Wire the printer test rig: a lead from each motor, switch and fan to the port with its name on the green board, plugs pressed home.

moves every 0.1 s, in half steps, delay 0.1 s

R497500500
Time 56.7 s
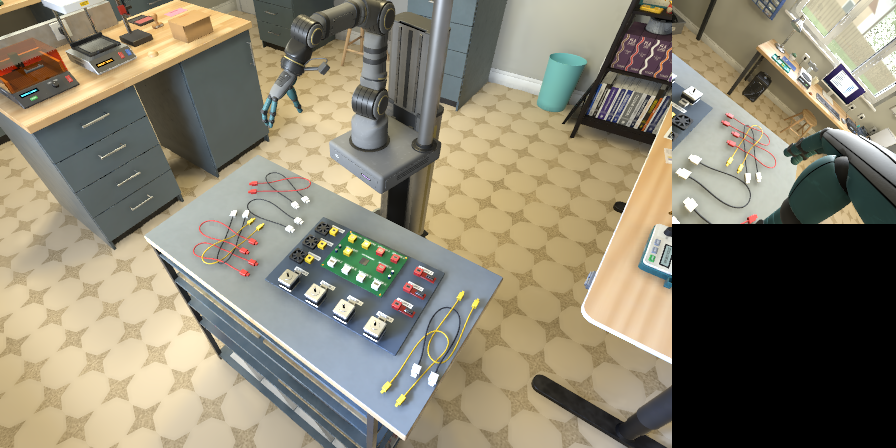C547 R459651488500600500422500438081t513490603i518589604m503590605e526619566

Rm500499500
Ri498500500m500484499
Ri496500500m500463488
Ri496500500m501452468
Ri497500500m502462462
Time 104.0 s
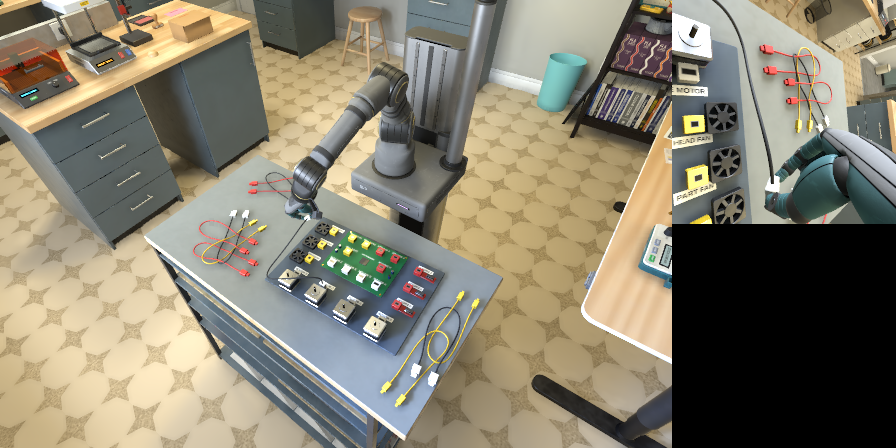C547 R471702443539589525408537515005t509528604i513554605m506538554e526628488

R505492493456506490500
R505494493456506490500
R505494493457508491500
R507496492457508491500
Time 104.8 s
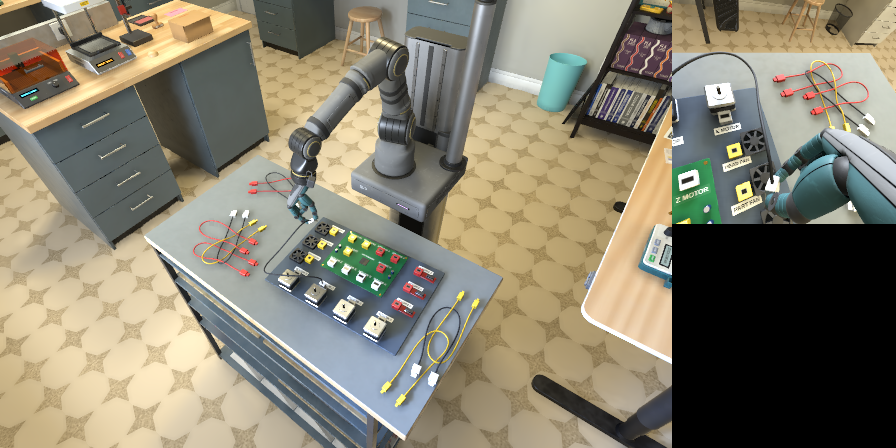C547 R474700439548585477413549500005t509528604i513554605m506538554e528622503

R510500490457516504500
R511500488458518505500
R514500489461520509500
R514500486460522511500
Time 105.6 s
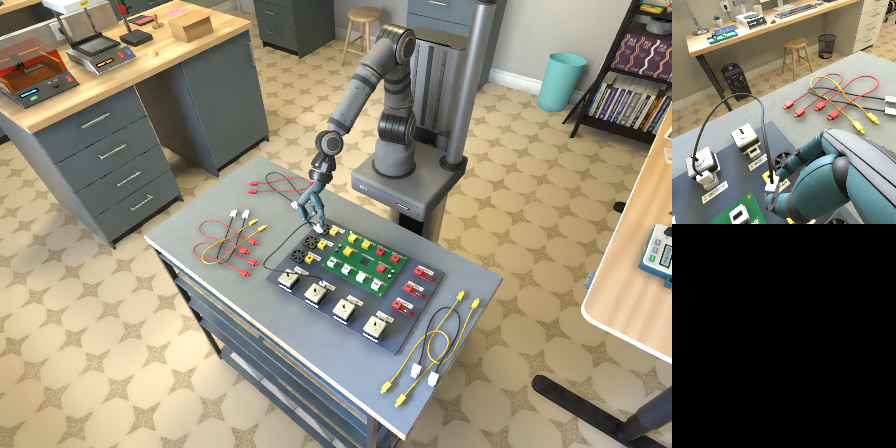C547 R478700432529565429408539498005t509528604i513554605m506538554e534619516

R521498475484532525500
R523496471489534524500
R523498471499536524500
R521498472508536522500
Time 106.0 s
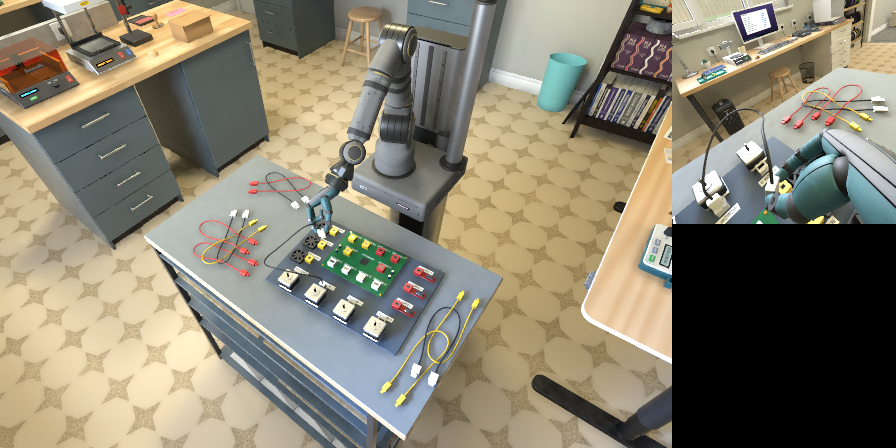C547 R482699427502559419404523515005t509528604i513554605m506538554e536619516

R520498474514538520500
R520500474518538516500i501492498
R520502474522540511500t501507498i501493498
R518506475522540505500t500508498i501491498
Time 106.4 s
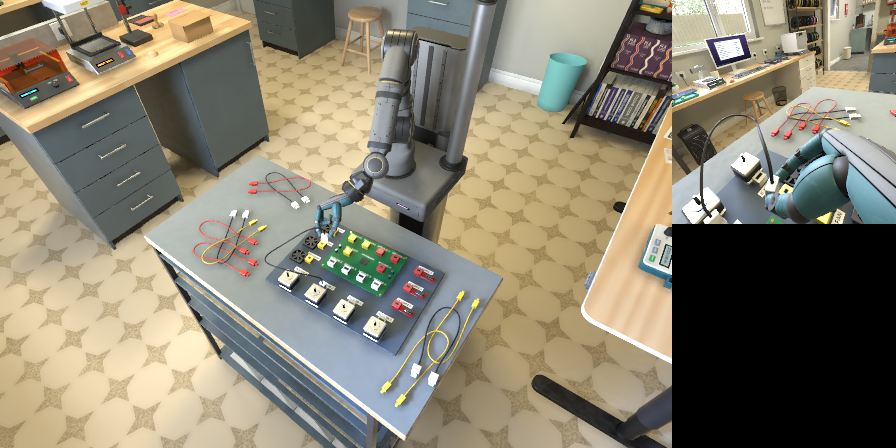C547 R485699423477564427408510538005t509528604i513554605m506538554e536620506

R515510477521540504500t501507498i501493498
R512516480520536502500
R510530484516528500500e509528434
R507542489512520498500
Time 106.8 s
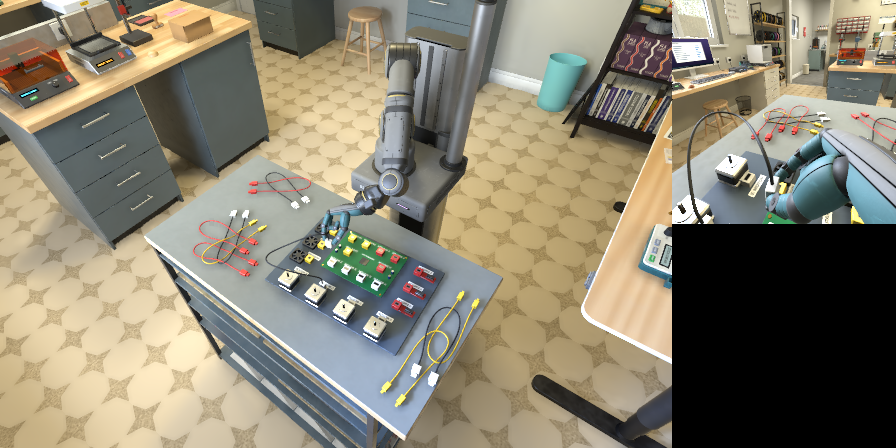C547 R487701420461571441418502557005t508528604i513553605m506538554e537623496

R503544495t501508498i501493498
R499536498t502507498
R498522501
hold
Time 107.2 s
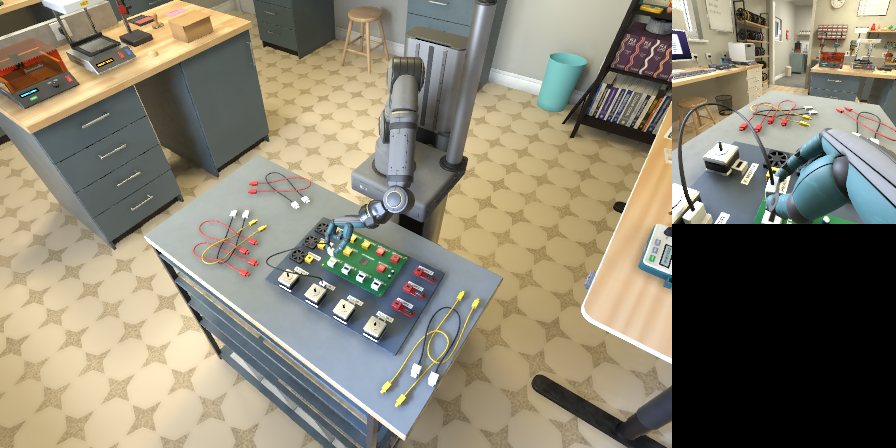C547 R488709418457574449423499564005t508527604i513553605m506538554e538628488

Ri501493499
hold
hold
hold
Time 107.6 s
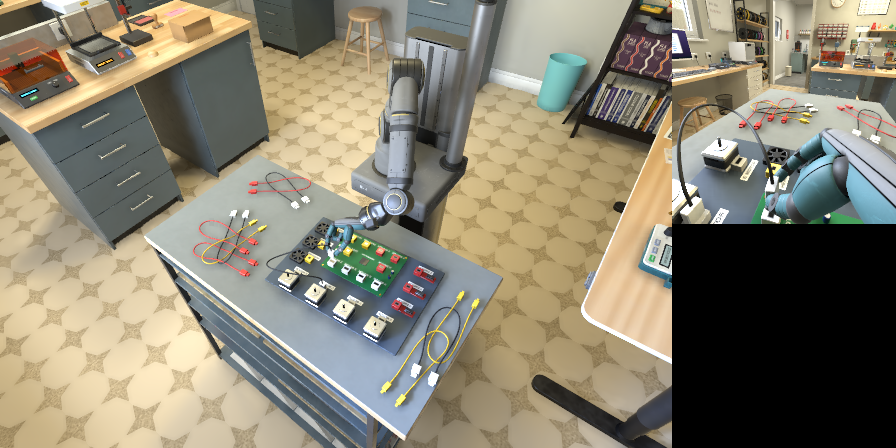C547 R488710418457574448423500564005t509528604i513554606m506538554e538628488

hold
R497502500497504497500
R497508500496506495500
R498514501493508495500
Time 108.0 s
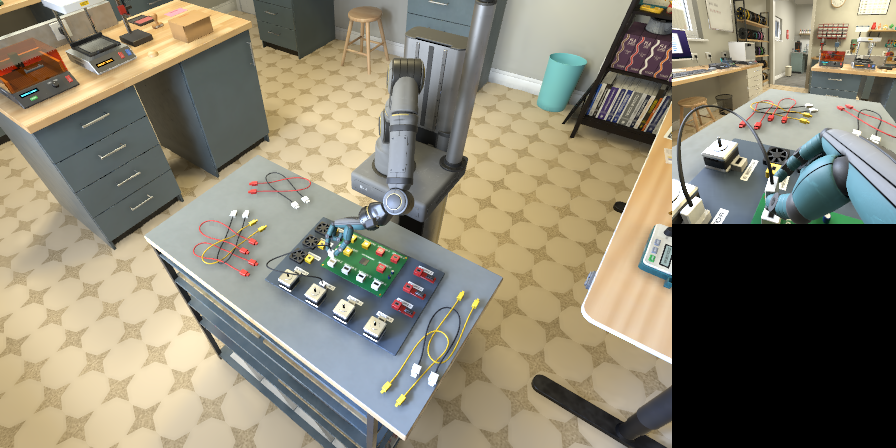C547 R488710418457574448423500564005t509528604i513553606m506538554e538628487

R497516503492508493500
R497516503
R498514501497504497500
R498512501
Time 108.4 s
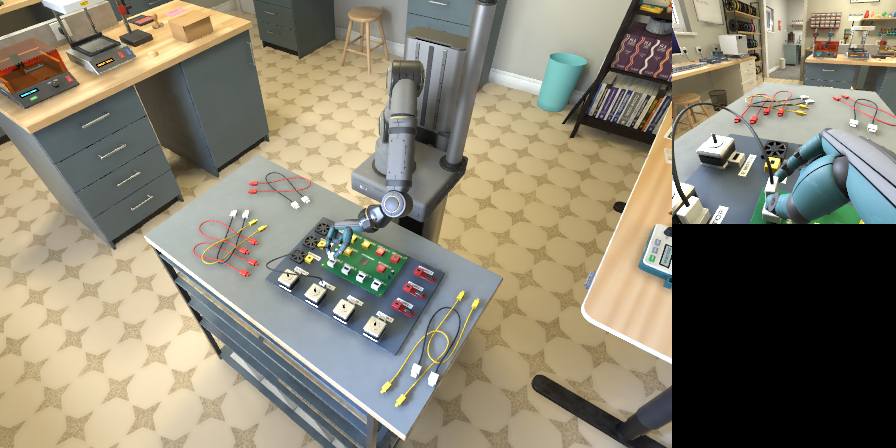C547 R488713418457573447427506568005t509528604i513553606m506538554e537629486

R500510500
R498506501
R498504501
hold
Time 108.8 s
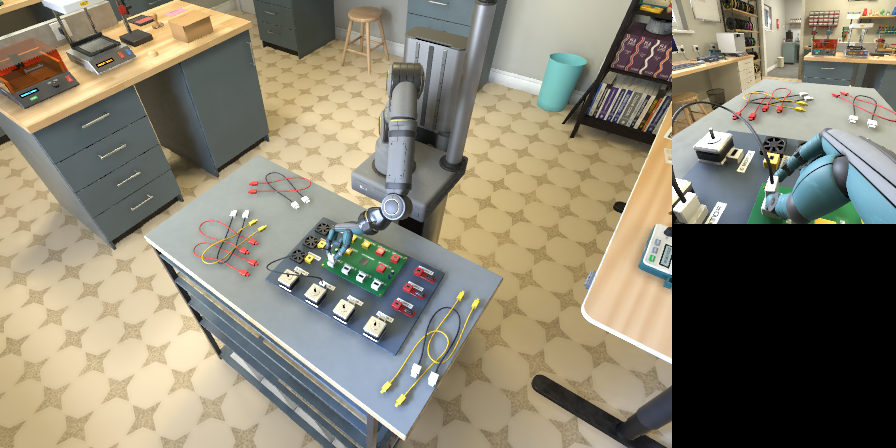C547 R488714419457573448427506568005t509528604i513553606m506538554e537629485

hold
Rt501508498i501491497
Rt501513496i502487495
Rt502519493i503481492
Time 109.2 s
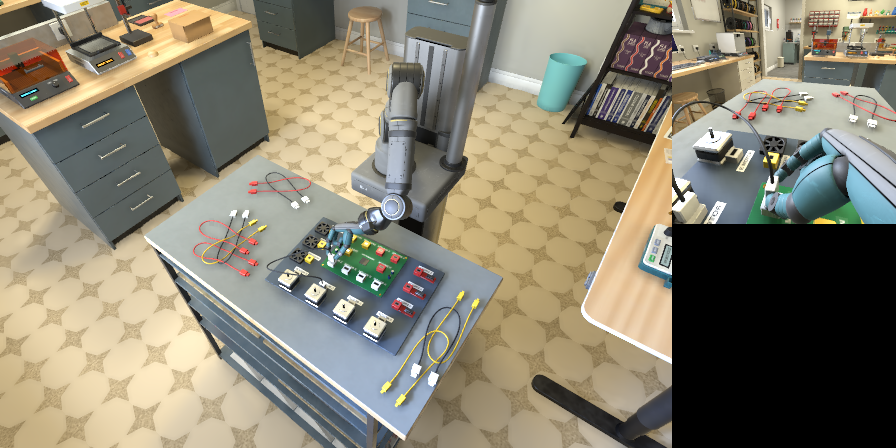C547 R488714419457573448427506568005t509528604i513553606m506538554e537629485

Rt503523491i503479491m500500499
Rt502516495i501486495
Rt504513496i500489496
Rt505515496i500487496
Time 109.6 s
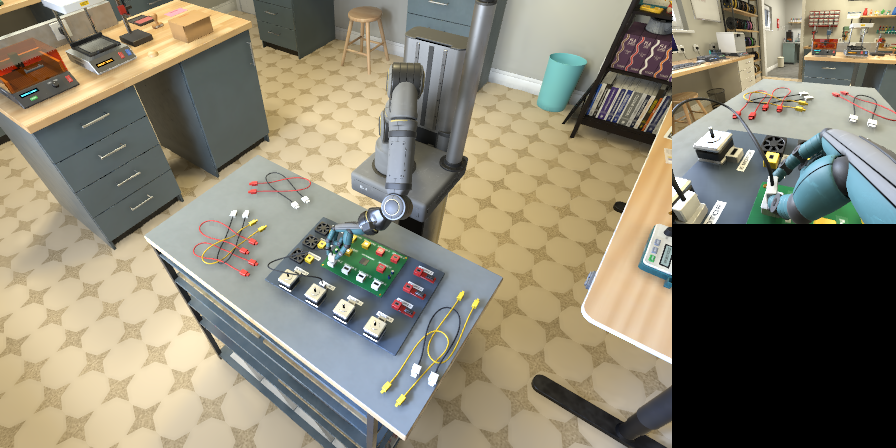C547 R488714419457573448427506568004t507528604i515552605m506538553e537629485

Rt506518494i502485494
Rt506520493i502482493
Rt506522491i502479491
Rt505520493i501482493m500500499
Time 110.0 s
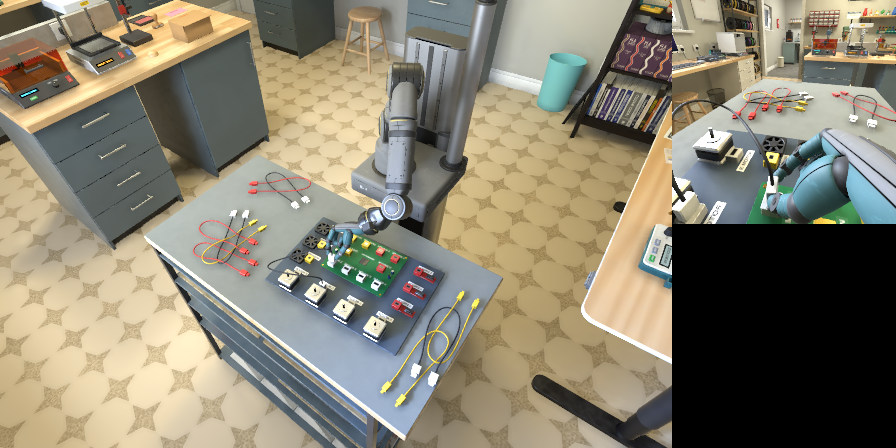C547 R488714419457573448427506568004t507528604i515552605m506538553e537629485

R499502498t506523491i502479491
Rt507521492i500482492
R502504496t508523491i504479491
R503502495t508525490i504478490
